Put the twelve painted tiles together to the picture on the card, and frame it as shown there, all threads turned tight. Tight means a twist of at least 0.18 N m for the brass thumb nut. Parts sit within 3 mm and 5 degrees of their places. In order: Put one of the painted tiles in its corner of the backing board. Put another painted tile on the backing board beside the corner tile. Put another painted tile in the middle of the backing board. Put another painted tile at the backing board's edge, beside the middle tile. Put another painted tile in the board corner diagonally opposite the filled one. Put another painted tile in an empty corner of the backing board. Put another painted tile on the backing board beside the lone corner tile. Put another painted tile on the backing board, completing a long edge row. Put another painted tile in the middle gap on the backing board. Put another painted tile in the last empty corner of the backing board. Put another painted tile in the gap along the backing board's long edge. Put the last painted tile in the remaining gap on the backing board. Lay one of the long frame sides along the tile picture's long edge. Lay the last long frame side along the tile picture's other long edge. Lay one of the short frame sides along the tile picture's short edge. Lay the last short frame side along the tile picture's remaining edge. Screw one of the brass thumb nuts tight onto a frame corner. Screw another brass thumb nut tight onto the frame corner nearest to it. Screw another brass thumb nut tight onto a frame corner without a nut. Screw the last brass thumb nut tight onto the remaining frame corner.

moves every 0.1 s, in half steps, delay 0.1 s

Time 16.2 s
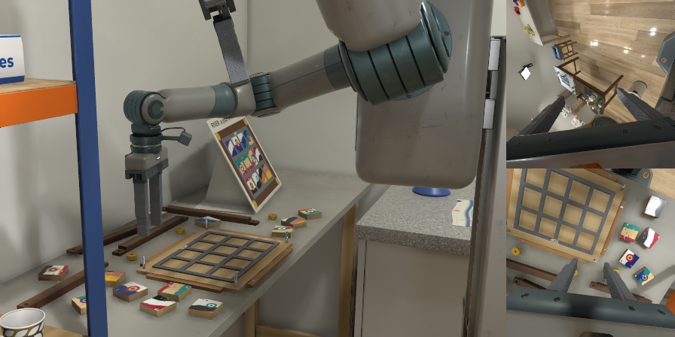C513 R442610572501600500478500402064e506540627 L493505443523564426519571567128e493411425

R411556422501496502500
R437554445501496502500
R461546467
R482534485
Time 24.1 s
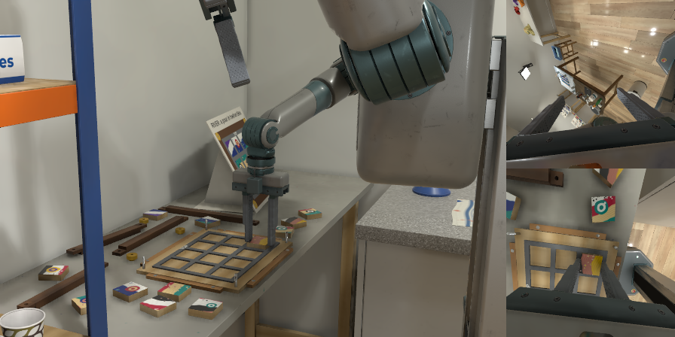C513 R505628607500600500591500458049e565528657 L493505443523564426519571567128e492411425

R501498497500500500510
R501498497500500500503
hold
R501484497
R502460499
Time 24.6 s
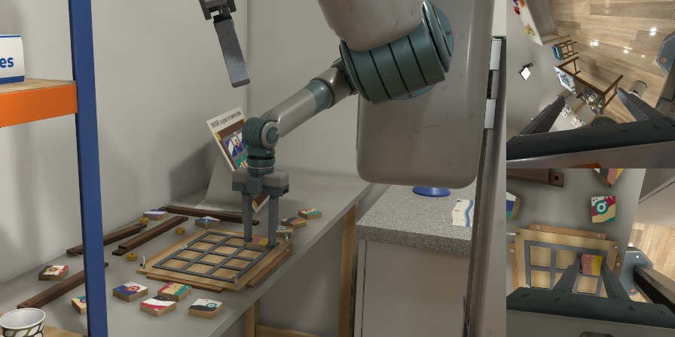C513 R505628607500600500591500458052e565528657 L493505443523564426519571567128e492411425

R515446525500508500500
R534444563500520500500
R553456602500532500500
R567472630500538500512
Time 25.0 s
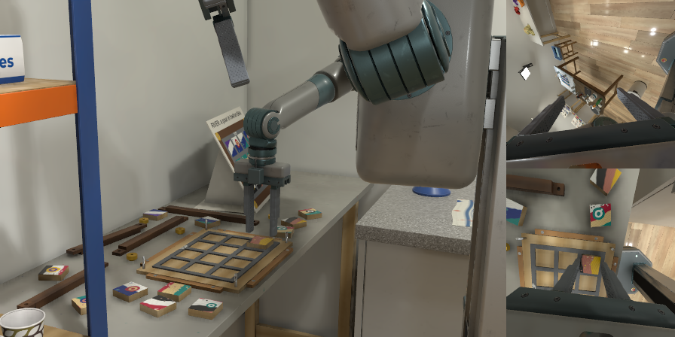C513 R506621610500600500589500455052e570524658 L493505443523564426519571567128e492411425

R575486643500542500500
R577494649500546500500
R574498646501544502500
R572504638503542501500
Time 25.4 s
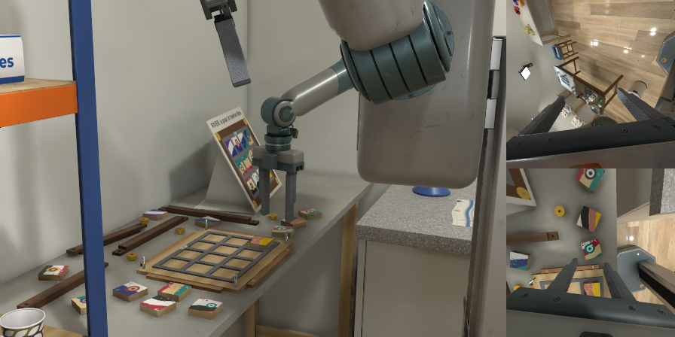C513 R517618632500600499577499437064e589514659 L494505443523564426519571567128e492411425

R558514611502534499500
R543524578502524499500
R525528544502514499500
R511524521
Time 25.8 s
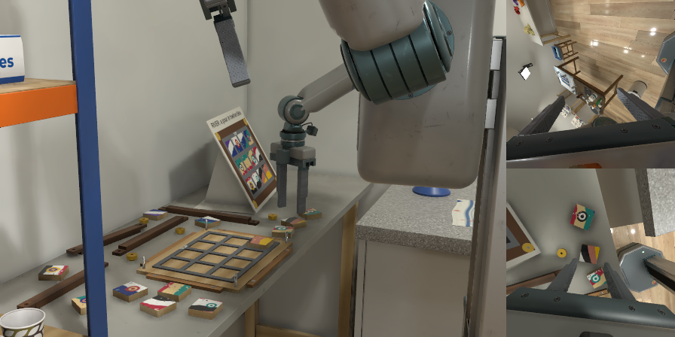C513 R527621651500600499563499422064e599508657 L493505443523564426519571567128e492411425

R504516507
R502510499
hold
hold
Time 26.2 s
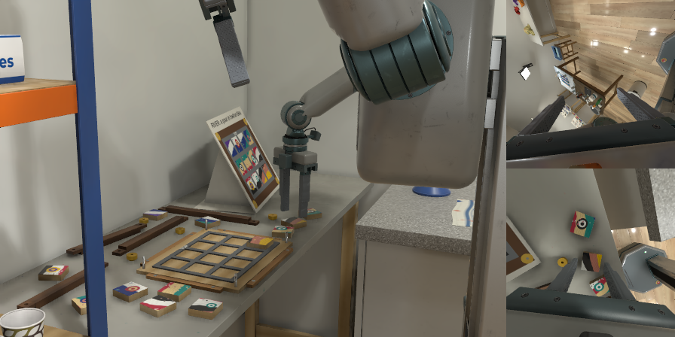C513 R528624654500600500561500421064e598509657 L493505443523564426519571567128e492411425

hold
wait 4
R501496496
hold
hold
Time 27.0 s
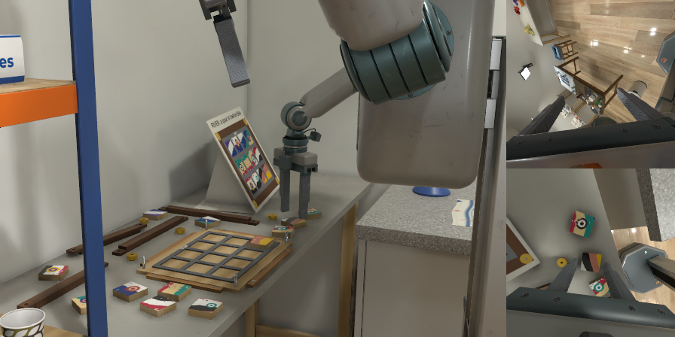C513 R528625654500600500561500421064e598509657 L493505443523564426519571567128e492411425

hold
R501512497
R501524496
R501532496
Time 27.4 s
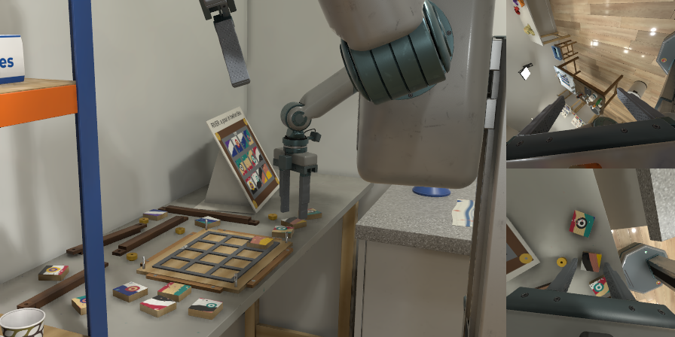C513 R528625654500600500561500421064e598509657 L493505443523564426519571567128e492411425

R501528496
R501520497
R501510497500500500460
R501502497500500500460
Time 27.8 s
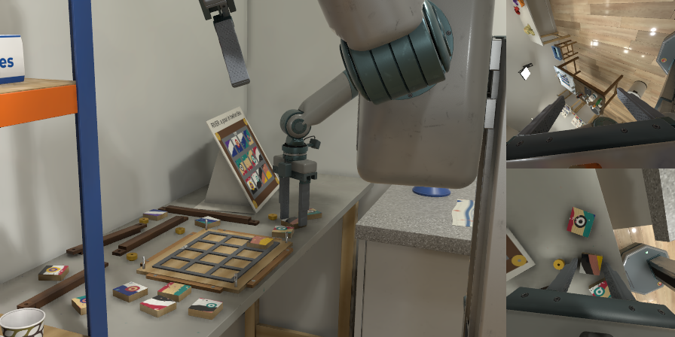C513 R528630653500600500561500421064e596511658 L493505443523564426519571567128e492411425

R501498497500500500460
R501498497500500500490
R501494497501500502490
R501476497501500502490
R500454494
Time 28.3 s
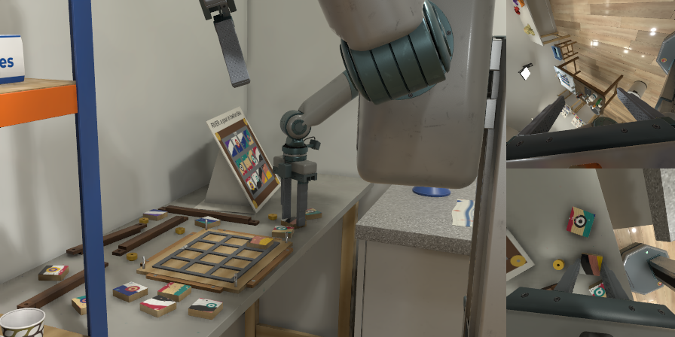C513 R528630653500600500561500421049e596511658 L493505443523564426519571567128e492411425

R489430472500494500500
R475420443500488500500
R458434411500480500500
R447456385499474498500
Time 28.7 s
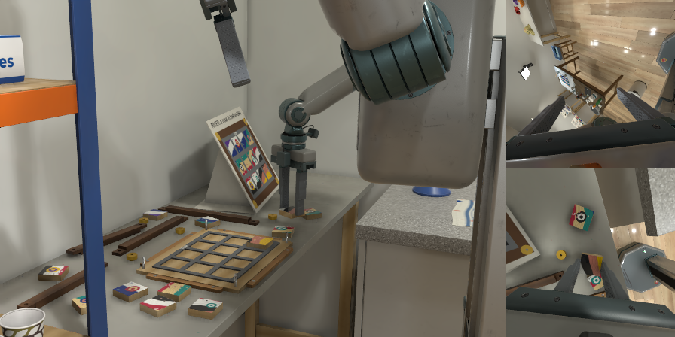C513 R526620648499600500564501423049e598508657 L494505443523564426519571567128e492411425

R439480367499468498500
R434490360500466500500e406548510
R433496356500466500500e392556506
R433496356500466500500e380556502
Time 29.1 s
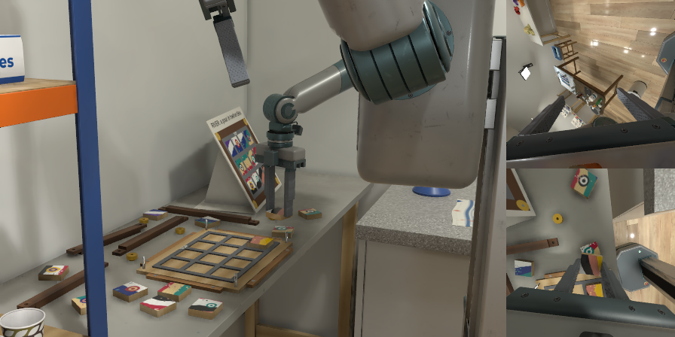C513 R516617628500600500576500435049e589514659 L493505443523564426519571567128e492411425

R433496356500466500500
R433498358498468501500
R439508369498470501500
R447520385498474501500
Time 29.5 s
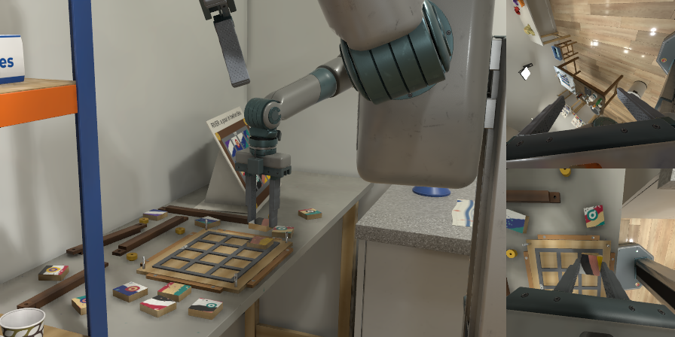C513 R505617606500600500586500449049e570523658 L493505443523564426519571567128e492411425

R463530415500480500500
R478534448
R491530473
R498522488
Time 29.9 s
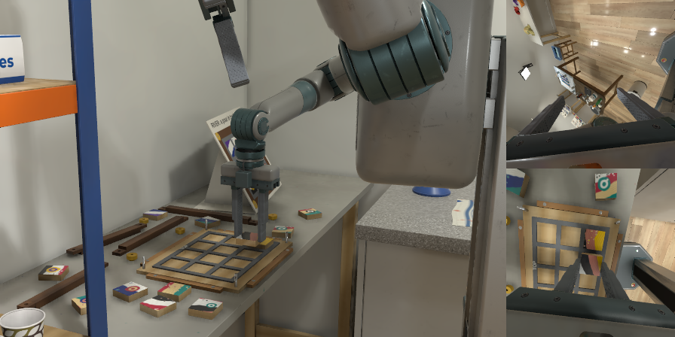C513 R499621593501600500591499459049e554532655 L493505443523564426519571567128e492411426

R501514496
hold
hold
R501500496
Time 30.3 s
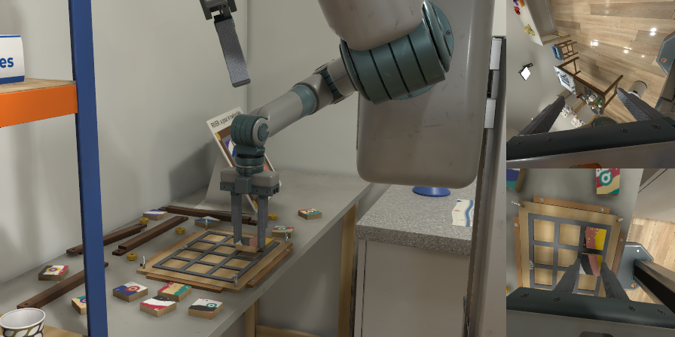C513 R498624593500600500591500459049e553534654 L493505443523564426519571567128e492411426

hold
hold
hold
R501504497
R501508496
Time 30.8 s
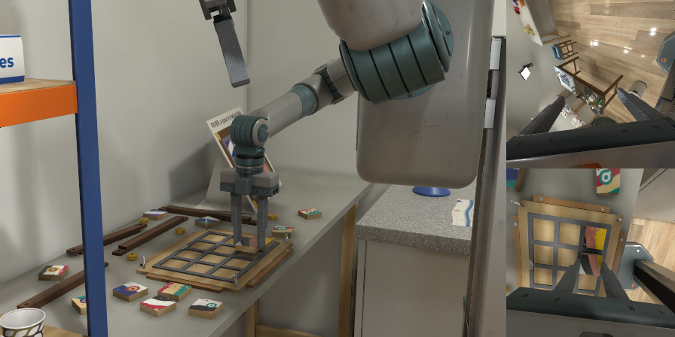C513 R498624593500600500591500459049e553534654 L493505443523564426519571567128e492411425

R501514496
R501516497
R503516497
R504512499
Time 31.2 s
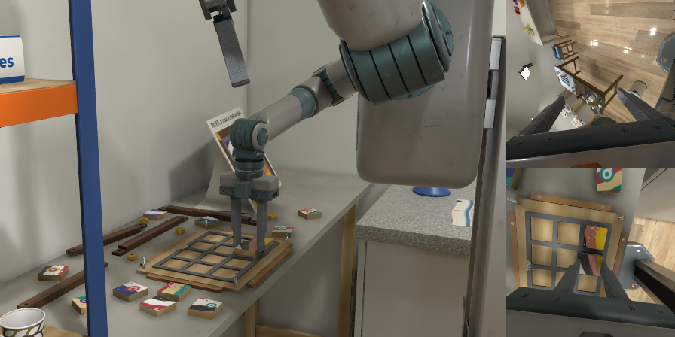C513 R498627592500600500591500459049e552535653 L493505443523564426519571567128e492411425

R501508497
R501504497
hold
hold
R501500497501500502510
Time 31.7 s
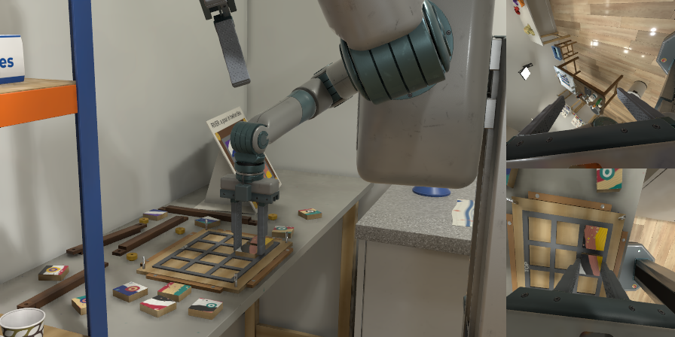C513 R498628592500600500591500459049e552536653 L493505443523564426519571567128e492411426

R501500497501500502503
R501486497
R501460497e498476507
R510442518500498500500
